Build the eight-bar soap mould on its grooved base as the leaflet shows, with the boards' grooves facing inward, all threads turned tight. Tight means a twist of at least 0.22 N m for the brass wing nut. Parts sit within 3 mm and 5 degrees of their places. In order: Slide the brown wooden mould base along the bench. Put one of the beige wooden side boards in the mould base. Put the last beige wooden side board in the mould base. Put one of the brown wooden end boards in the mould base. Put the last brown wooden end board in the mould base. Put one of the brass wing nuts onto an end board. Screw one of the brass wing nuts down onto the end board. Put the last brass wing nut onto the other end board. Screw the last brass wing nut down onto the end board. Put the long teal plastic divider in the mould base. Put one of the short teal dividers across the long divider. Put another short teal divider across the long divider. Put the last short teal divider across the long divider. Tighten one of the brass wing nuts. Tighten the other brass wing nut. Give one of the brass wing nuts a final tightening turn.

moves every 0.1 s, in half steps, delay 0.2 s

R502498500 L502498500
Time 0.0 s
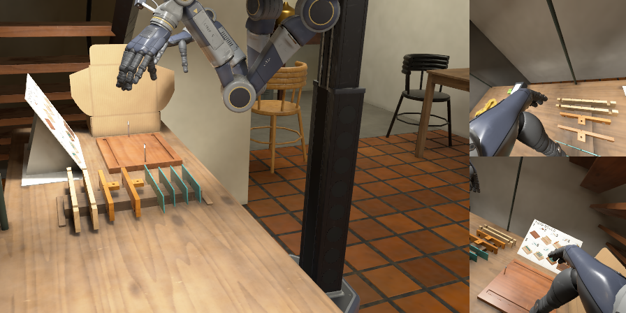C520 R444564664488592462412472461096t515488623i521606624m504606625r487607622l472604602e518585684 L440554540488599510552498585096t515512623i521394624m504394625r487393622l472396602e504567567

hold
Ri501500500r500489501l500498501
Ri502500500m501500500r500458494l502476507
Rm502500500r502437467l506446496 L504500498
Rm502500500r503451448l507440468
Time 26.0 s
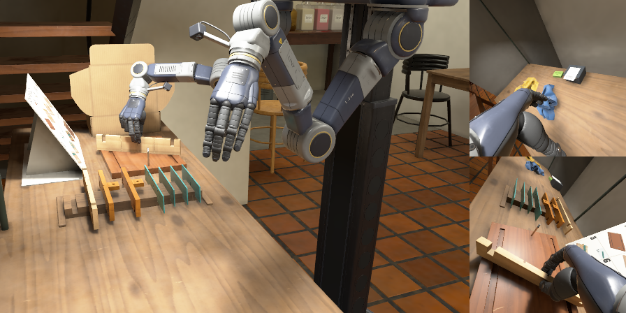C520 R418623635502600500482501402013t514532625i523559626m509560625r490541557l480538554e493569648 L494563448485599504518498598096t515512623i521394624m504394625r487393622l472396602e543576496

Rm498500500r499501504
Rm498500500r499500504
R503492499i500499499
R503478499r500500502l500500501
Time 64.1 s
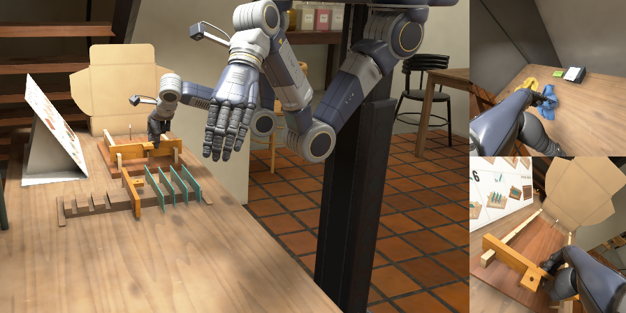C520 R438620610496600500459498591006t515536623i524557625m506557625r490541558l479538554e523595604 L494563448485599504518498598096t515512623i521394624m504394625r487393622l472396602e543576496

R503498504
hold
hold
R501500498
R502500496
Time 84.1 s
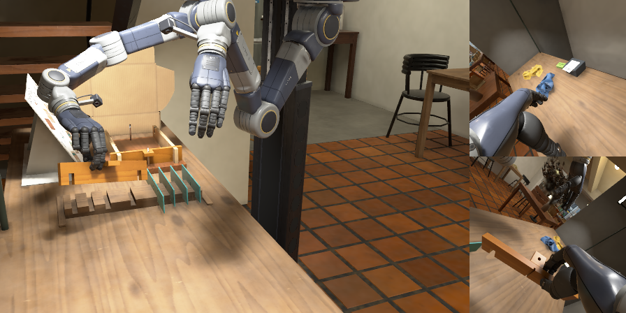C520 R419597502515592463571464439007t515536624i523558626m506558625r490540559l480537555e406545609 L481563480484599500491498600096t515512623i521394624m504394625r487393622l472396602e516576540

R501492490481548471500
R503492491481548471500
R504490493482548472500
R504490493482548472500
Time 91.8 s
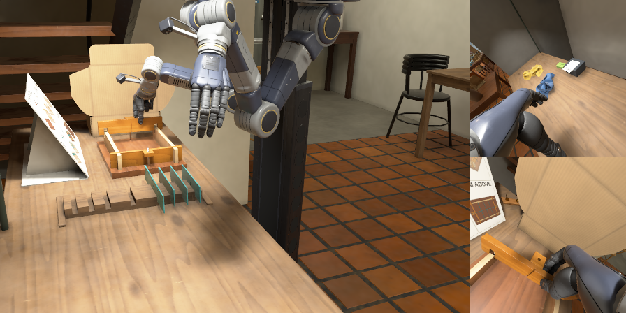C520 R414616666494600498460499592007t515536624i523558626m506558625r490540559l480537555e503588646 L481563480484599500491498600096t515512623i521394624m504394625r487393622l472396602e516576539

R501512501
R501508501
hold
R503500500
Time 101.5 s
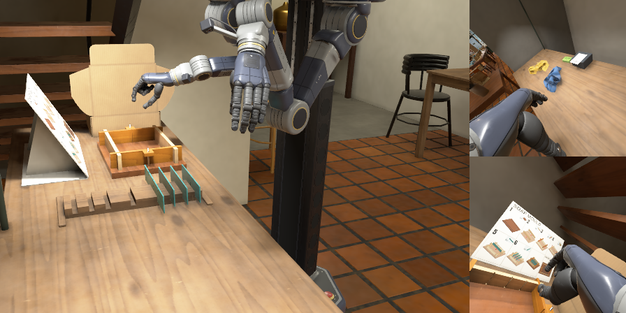C520 R424591639447585498415447496016t515525625i515568625m506544574r490540566l479539559e541567684 L505563490485599500491498600096t515512623i521394624m504394625r487393622l472396602e540576550

B444531499
B447530499
B451528500
B458524500
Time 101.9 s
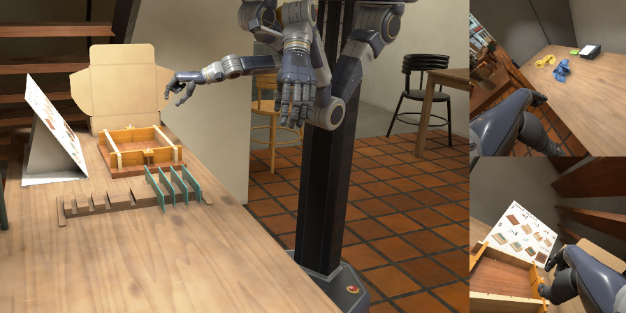C520 R451591651447585498415447496016t515525625i515568625m506544574r490540566l479539559e566567695 L531563501484599500491498600096t515512623i521394624m504394625r487393622l472396602e566576561

B465519499
B474515499
B483510500
hold
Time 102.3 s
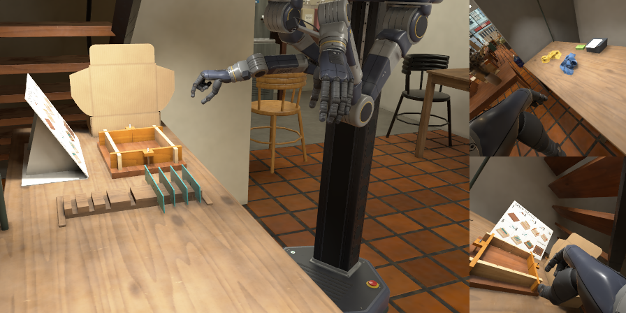C520 R471591659447584498416447496016t515525625i515568625m506544574r490540566l479539559e586568703 L551563510484599500492498600096t515512623i521394624m504394625r487393622l472396602e586576569

B496498500
B493492500
B488485500
B482479499
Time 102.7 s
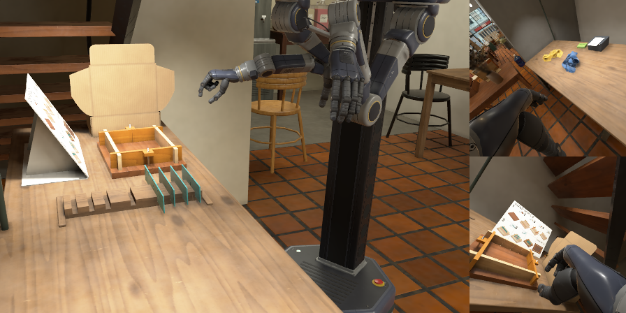C520 R476591661447585498416447496016t515525625i515568625m506544574r490540566l479539559e591568706 L556563512484599500492498600096t515512623i521394624m504394625r487393622l472396602e590576572

B476474499
B472469499
B468464500
B464460500
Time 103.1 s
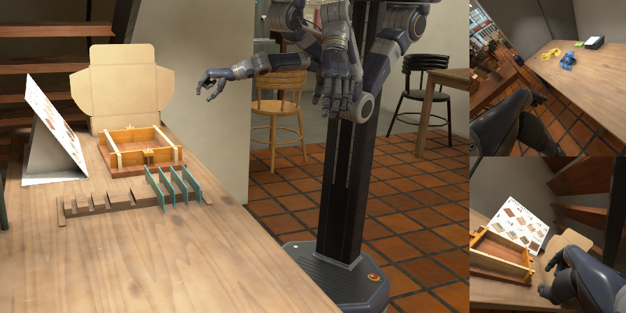C520 R473591673447585498415447497016t515525625i515568625m506544574r490540566l479539559e590567717 L553563523484599501492498600096t515512623i521394624m504394625r487393622l472396602e588576583

B461456499
B458453499
B456451499
B455449499
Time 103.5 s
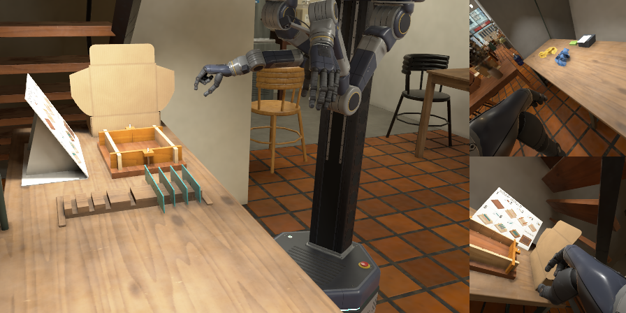C520 R469591696447585498415447497016t515525625i515568625m506544574r490540566l479539559e585567740 L548564546484599501492498600096t515512623i521394624m504394625r487393622l472396602e584576606

B454448499
B453447499
B454448499
B455449499
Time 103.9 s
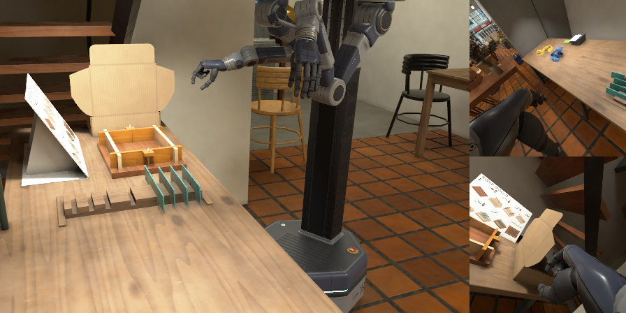C520 R463591726447585498415447497016t515525625i515568625m506544574r490540566l479539559e580567769 L543563576484599501492498600096t515512623i521394624m504394625r487393622l472396602e578576635

B457452499
B459454499
B462458499
B466462500
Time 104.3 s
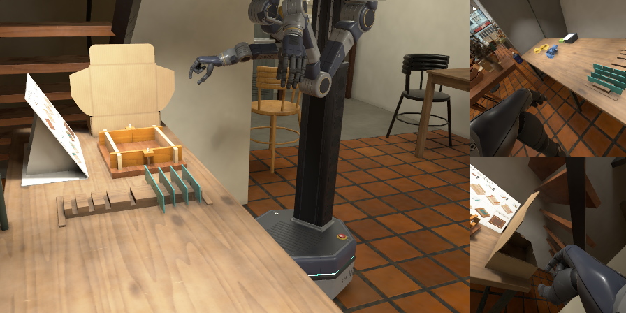C520 R458591756447585498415447497016t515525625i515568625m506544574r490540566l479539559e574568799 L536563606485599500493498600096t515512623i521394624m504394625r487393622l472396602e572576665

B470466500
B474471500
B479476499
B484482499
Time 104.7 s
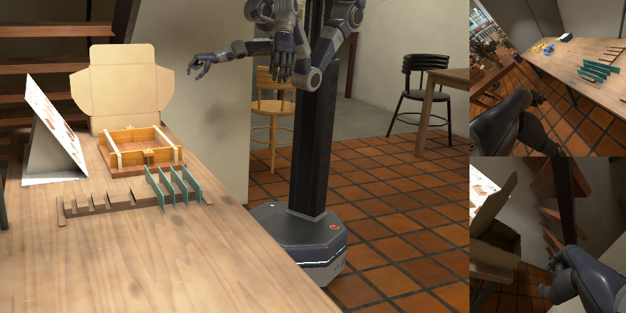C520 R454591779447585498415447497016t515525625i515568625m506544574r490540566l479539559e570568821 L532563629485599500493499600096t515512623i521394624m504394625r487393622l472396602e568576687

B490488500
B495495500
B502497500
B511494500
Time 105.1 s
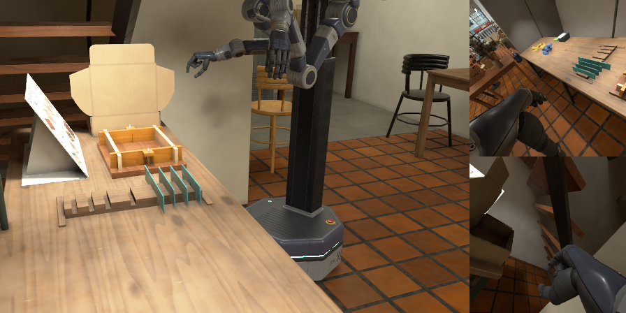C520 R452591790447585498415447498016t515525625i515568625m506544574r490540566l479539559e569568832 L530563640485599500493499600096t515512623i521394624m504394625r487393622l472396602e566576698

B521489500
B531483500
B540478501
B546474501
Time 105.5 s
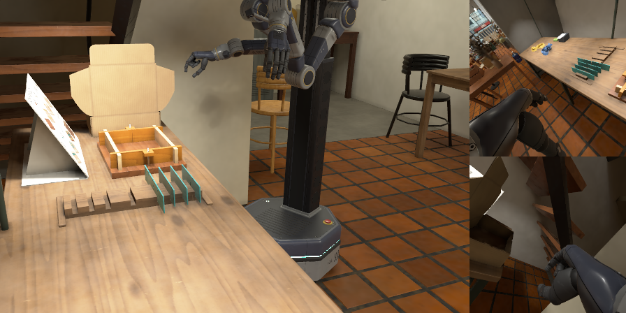C520 R449591788446584499416446497016t515525625i515568625m506544574r490540566l479539559e564568831 L527563638484599500493498600096t515512623i521394624m504394625r487393622l472396602e561576697

B551471500
B555470500
B557469501
B557469501
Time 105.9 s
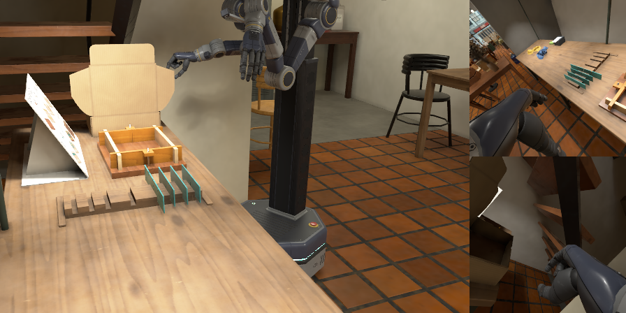C520 R427591779447585499415447497016t515525625i515568625m506544574r490540566l479539559e543568822 L505563629484599501493498600096t515512623i521394624m504394625r487393622l472396602e541576688

B555469500
B551471500
B546474501
B540478501
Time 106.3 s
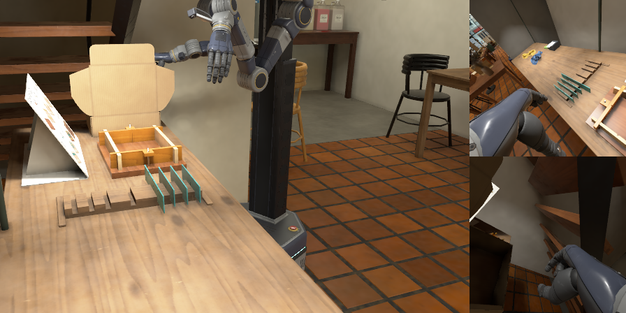C520 R400592768447585499415447497016t515525625i515568625m506544574r490540566l479539559e517568811 L479564617485599501492498600096t515512623i521394624m504394625r487393622l472396602e515576677

B531483500
B522488500
B512493500
hold
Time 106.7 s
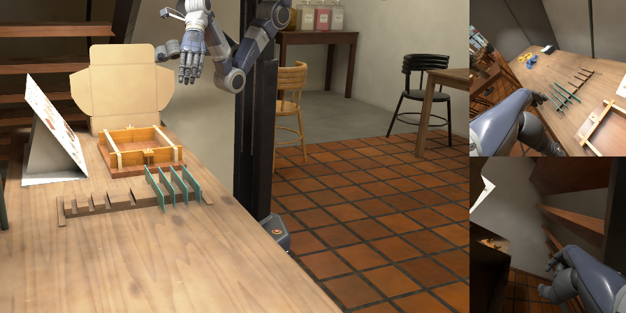C520 R381592760447585498415447497016t515525625i515568625m506544574r490540566l479539559e498567803 L460564610485599501492498600096t515512623i521394624m504394625r487393622l472396602e496576669

hold
hold
hold
hold
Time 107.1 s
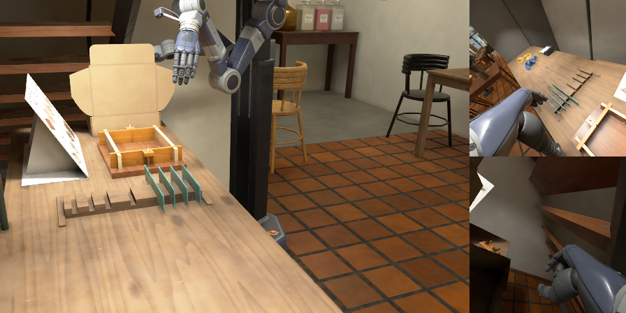C520 R378591759447585498415447497016t515525625i515568625m506544574r490540566l479539559e495567802 L457563609484599500492498600096t515512623i521394624m504394625r487393622l472396602e493576668

hold
hold
hold
hold
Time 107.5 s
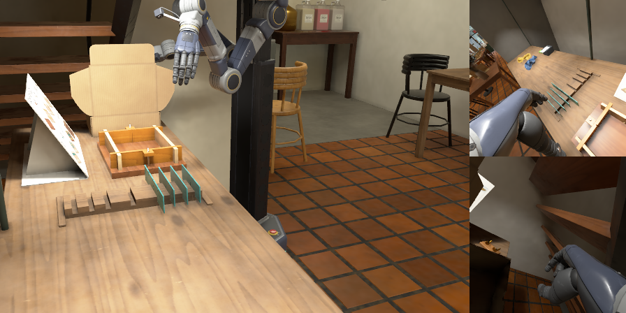C520 R378591758447585499415447497016t515525625i515568625m506544574r490540566l479539559e495568802 L457564608485599501492498600096t515512623i521394624m504394625r487393622l472396602e493576668

hold
R484502485499500499500
R466506466496500496500
R448510450493500493500
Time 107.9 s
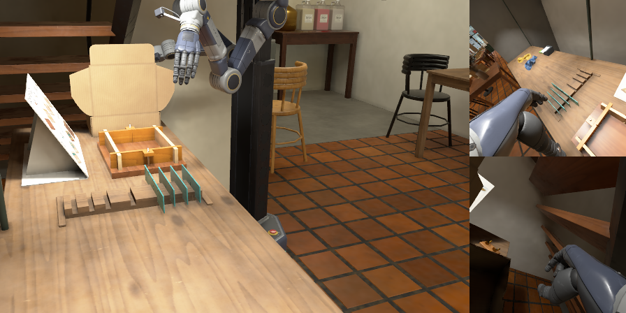C520 R378591759447585498415447497016t515525625i515568625m506544574r490540566l479539559e495568802 L457563609484599500492498600096t515512623i521394624m504394625r487393622l472396602e493576668

R434512439493498490500
R422516431493496490500
R415520427494494489500
R409526430495488487500
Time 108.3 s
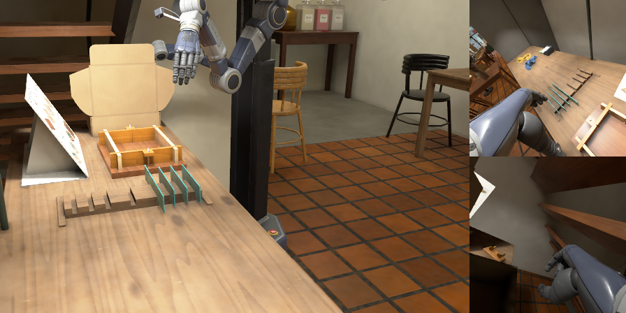C520 R367594748451587494413451499016t515525625i515568625m506544574r490540566l479539559e478583795 L457563609484599501492498600096t515512623i521394624m504394625r487393622l472396602e493576668

R407536439499482486500
R408548458508472486500
R411558481515460487500
R425560504518454489500
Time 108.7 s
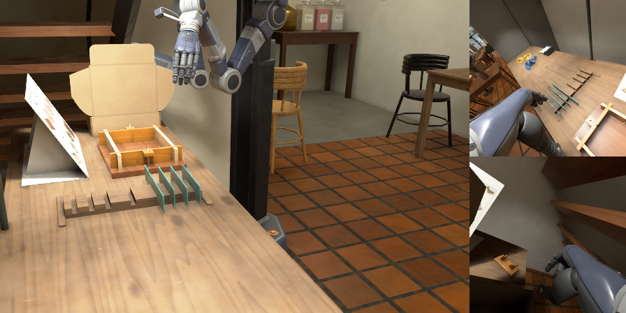C520 R348601732462591488408460492016t515525625i515568625m506544574r490540566l479539559e458595770 L457563608484599500492498600096t515512623i521394624m504394625r487393622l472396602e493576668

R441558519521452492500
R451552515522450491500
R455544496522450485500
R460524458519454482500
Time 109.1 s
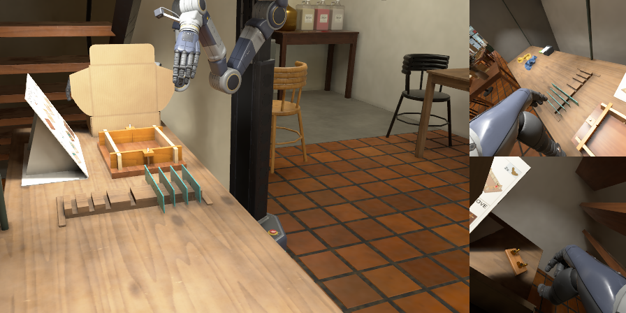C520 R332614731475596489413473458016t515525625i515568625m506544574r490540566l479539559e440594751 L457563608484599500492498600096t515512623i521394624m504394625r487393622l472396602e493576668

R467508423515460478500
R478504420512470478500
R487508434509480484500
R497522462504490490500
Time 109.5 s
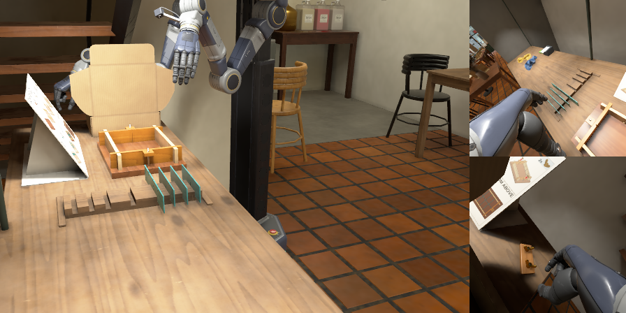C520 R323621722492600496431492428016t515525625i515568625m506544574r490540566l479539559e418585743 L457563609485599500492498600096t515512623i521394624m504394625r487393622l472396602e493576668

R501530487
R503522500
hold
hold
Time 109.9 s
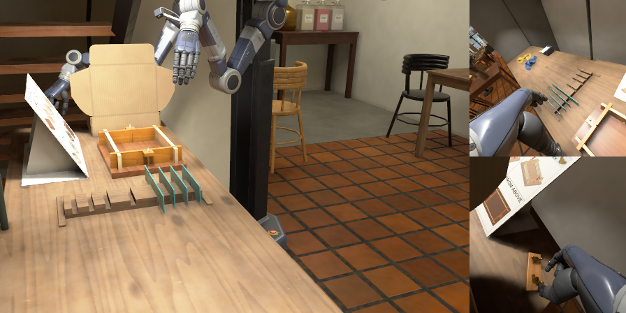C520 R321625713501600500438501421016t515525625i515568625m506544574r490540566l479539559e411580740 L457563609484599500492498600096t515512623i521394624m504394625r487393622l472396602e493576668

hold
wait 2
R501496499
R503496497
hold
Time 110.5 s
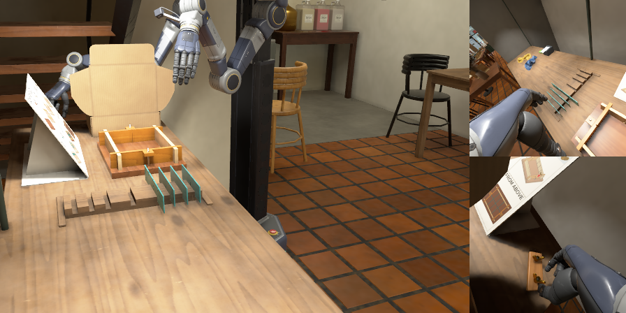C520 R321626713501600500438500422016t515525625i515568625m506544574r490540566l479539559e411580740 L457563609485599501492498600096t515512623i521394624m504394625r487393622l472396602e493576668

hold
hold
R501506501500504500500t500504499i500498499
R503514503500510503500t501508498i501493498m500500498r500500499l500500499
R504520501500512503500t500503500i500499500m500500499r500500501l501500500
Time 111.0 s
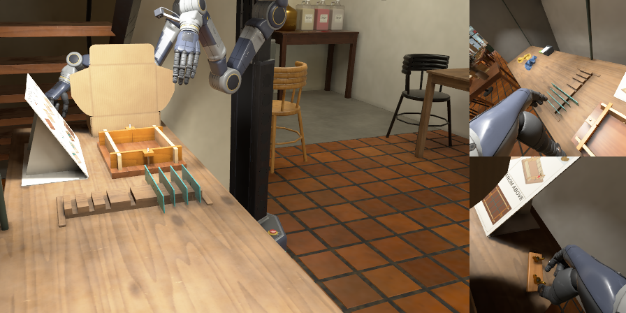C520 R321626713500600500438500422016t515525625i515568625m506544574r490540566l479539559e411580740 L457563609485599500492498600096t515512623i521394624m504394625r487393622l472396602e493576668

R503522500500512500500t500506499i500495499m500500499r500500499l500500499
R503524500500508500500t501511497i501490497m500500497r500500497l500500497
R503520500t499496501i499502501m500500501r500500501l500500501
R503516500t499492502r500500502
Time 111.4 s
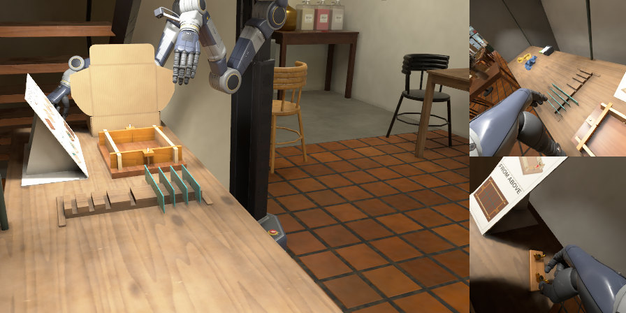C520 R321630713500600500432500427008t515531624i516564624m506544573r490540566l479539559e413582740 L457563609485599500492498600096t515512623i521394624m504394625r487393622l472396602e493576668

R501510501l500500502
R501504501
hold
Rt500499500i500501500
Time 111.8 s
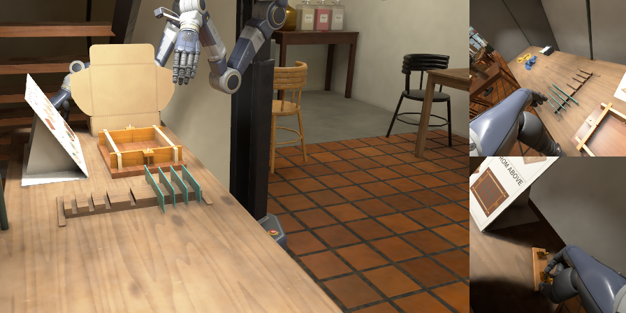C520 R321635713500600500431500428011t515528624i515565625m507544574r490540566l479539560e414582741 L457563609485599500492498600096t515512623i521394624m504394625r487393622l472396602e493576668

hold
Rt500505500i500496500
hold
Rt500505500i500495500
Rt500505500i501495500
Rt500505500i501495500
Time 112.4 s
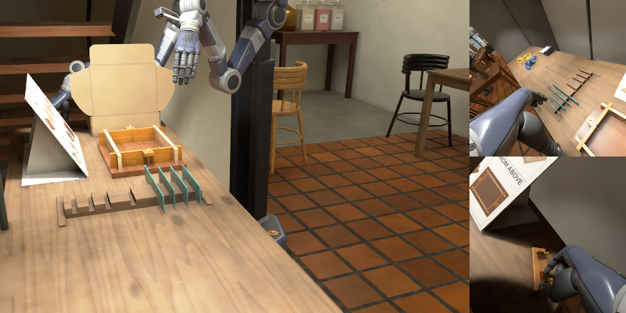C520 R321634713500600500431500428008t515531625i515563625m507544574r490540566l478539560e414582741 L457563609484599500492498600096t515512623i521394624m504394625r487393622l472396602e493576668

Rt500506500i500499500
Rt500503499i500497499
Rt501507497i501492497m500500499r500500499l501500499
Rt501511496i502488496m500500497r500500497l501500497
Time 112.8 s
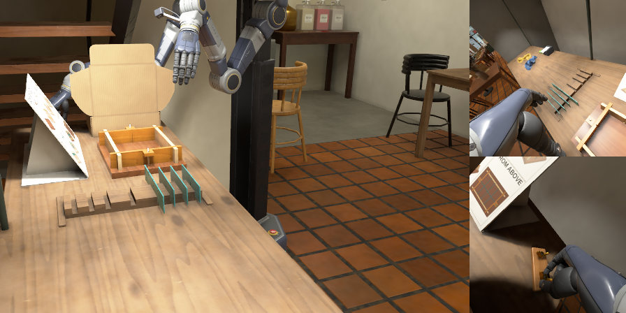C520 R321634713500600500431500428003t515534625i516560626m507544574r490540566l478539560e414582741 L457563609484599500492498600096t515512623i521394624m504394625r487393622l472396602e493576668

Rt501512496i502488496
Rm500500497r500500497l501500497
Rt501510497i502491497m500500497r500500497l501501497
Rt501506498i501494498m500500497r500500497
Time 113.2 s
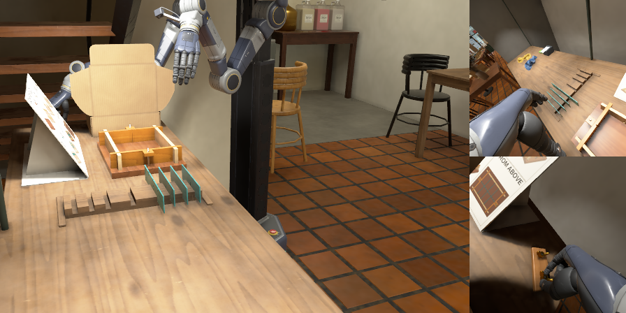C520 R321635713500600500431500428001t515535624i516559625m507544571r490540563l479539557e414582741 L457563609485599501492498600096t515512623i521394624m504394625r487393622l472396602e493576668

Rt500505499i500495499m500500497r500500497l500500498
Rm500500497r500501498l500501499
R503496500
R504476501t501507498i501494498r499502499l500501500
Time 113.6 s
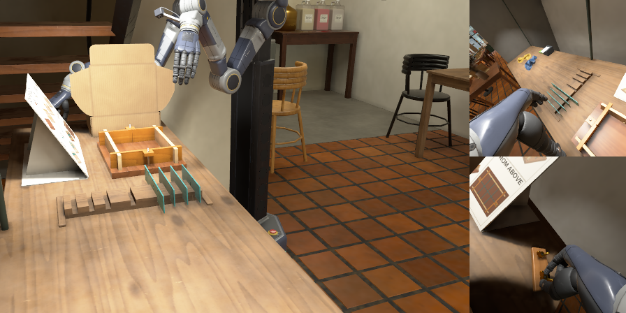C520 R321635713500600500431500428002t515534624i516559626m507544568r490540560l479540554e414582741 L457563609484599500492498600096t515512623i521394624m504394625r487393622l472396602e493576668

R507450501499500501500t501505498i501495498
R526430505495500512500r500501500
R554422509488500522500t500506498i501494498
R581426512483498533500
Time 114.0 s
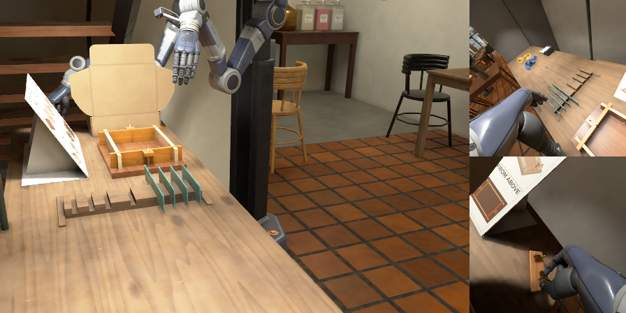C520 R322628713498600499431498428002t515535624i516559625m507544566r490542559l479541554e415582740 L457563609485599501492498600096t515512623i521394624m504394625r487393622l472396602e493576668

R597432516479498540500t500508498i501493498
R608436518479498540500t500509498i501491498m500500499r499500499l500500499
R614436518480496536500t501510497i502490497m500501498r499501498l500500498
R615438517483496528500t501510497i502489496m500501498l500501498
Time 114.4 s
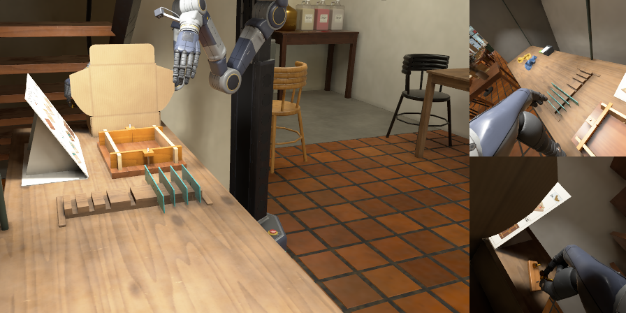C520 R339612715472595487436471429002t515535624i516559625m507544566r490542559l479541554e437593749 L457563609485599501492498600096t515512623i521394624m504394625r487393622l472396602e493576668

R615440517485496516500t501511497i502488496m500501498r500501498
R617444515489496506500i501489496
R617446515493494502500
R612450514496494496500
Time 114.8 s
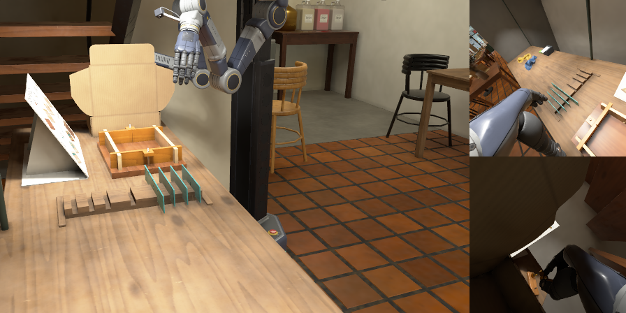C520 R363598718456587476444453432002t515535624i516558625m507545564r490543557l478542551e463594775 L457563609485599501492498600096t515512623i521394624m504394625r487393622l472396602e493576668

R607454514497496492500
R590462512498496490500
R570470510500498492500
R541484505500498494500
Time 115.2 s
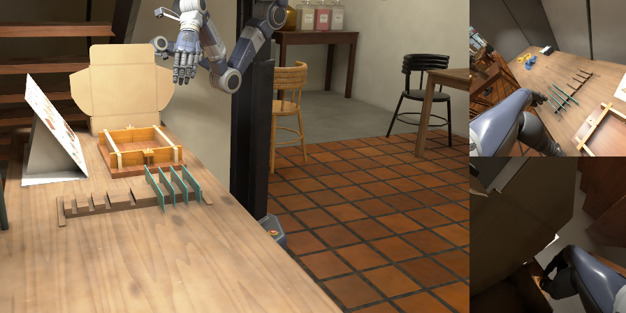C520 R387588721460587472445452431002t515535625i516558625m507545563r490543556l478542551e480583793 L457563609484599501492498600096t515512623i521394624m504394625r487393622l472396602e493576668

R516494504
hold
hold
hold
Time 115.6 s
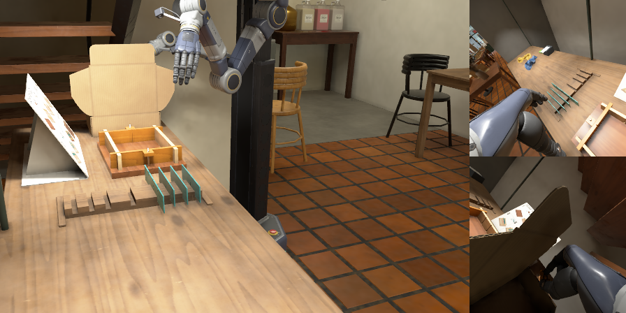C520 R394585722463588471444454431002t515535625i516558625m507545563r490543556l478542551e486577797 L457563608484599501492498600096t515512623i521394624m504394625r487393622l472396602e493576668

hold
R501500501
hold
R501500501
hold
R503500503
hold
B499501500
